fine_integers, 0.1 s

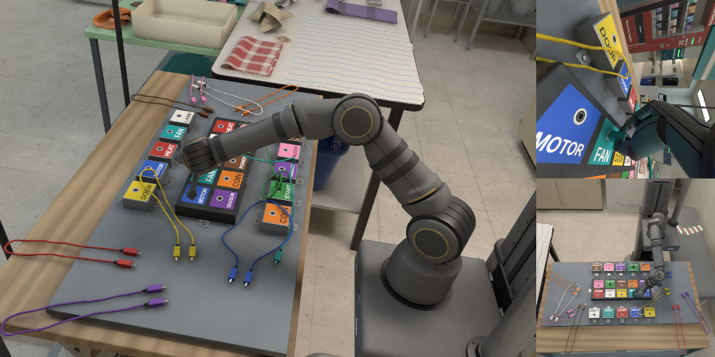R 584 -204 75, -29 -55 -78, 88 -47 1, 4, tips 11 29 104, 13 55 105, 6 37 53. Base. Camera 348 648 780, 6 -77 -63, -99 -15 9
58393,-20370,7542,22975,13738,-7944,441,1101,2893,10407,1328,5453,10510,558,3736,5314,0,0,0

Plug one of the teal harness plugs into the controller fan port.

59135,-18863,10306,22968,13735,-7928,1473,1212,2053,10404,1228,5853,10510,558,3736,5814,3,20,0
